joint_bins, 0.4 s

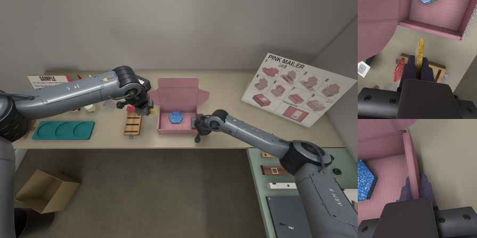R joints 60 28 -84 85 -46 -49 122, 602 -110 28, 57 1 -82, 1 -100 0, 13. L joints 99 27 -113 87 -64 -4 61, 593 162 155, 26 0 -97, -97 0 -26, 12. Torso joints 618. Base. Head 0 62. Camera 224 0 752, 47 0 -88, 0 -100 0

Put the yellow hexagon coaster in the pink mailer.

128 128 128 128 128 128 128 18 118 78 130 101 132 111 152 0 128 128 128 128 128 128
